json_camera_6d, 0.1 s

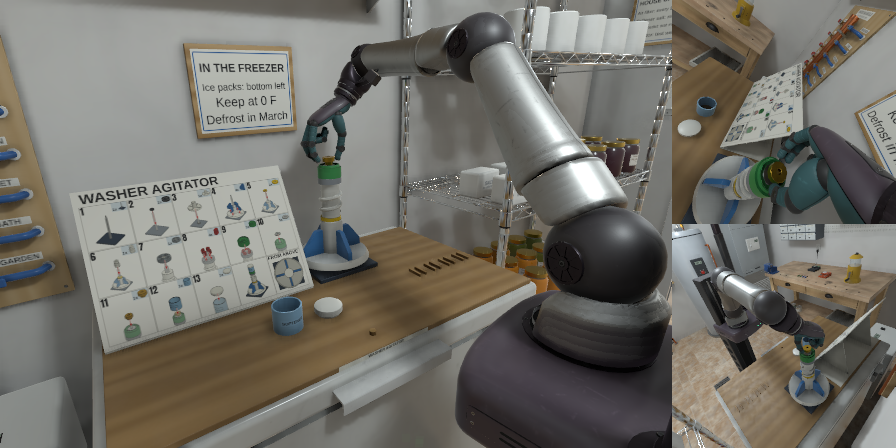R -22 -164 900, 4 94 33, -95 14 -27, 37, tips 15 21 124, 23 72 125, 6 73 125, -10 40 66, -21 39 60. Base. Camera 432, -4 -94 -33
{"arm": {"position": [-0.022, -0.164, 0.900], "rotation": [0.305, 0.305, -0.902, -0.951, 0.140, -0.274], "gripper": 0.037, "thumb": [0.015, 0.021, 0.124], "index": [0.023, 0.072, 0.125], "middle": [0.006, 0.073, 0.125], "ring": [-0.010, 0.040, 0.066], "little": [-0.021, 0.039, 0.060]}, "base": [0.000, 0.000, 0.000]}

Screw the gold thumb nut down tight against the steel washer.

{"arm": {"position": [-0.020, -0.162, 0.901], "rotation": [0.521, 0.258, -0.814, -0.853, 0.199, -0.483], "gripper": 0.037, "thumb": [0.015, 0.020, 0.124], "index": [0.023, 0.072, 0.125], "middle": [0.006, 0.073, 0.125], "ring": [-0.010, 0.040, 0.066], "little": [-0.021, 0.039, 0.059]}, "base": [0.000, 0.000, 0.000]}
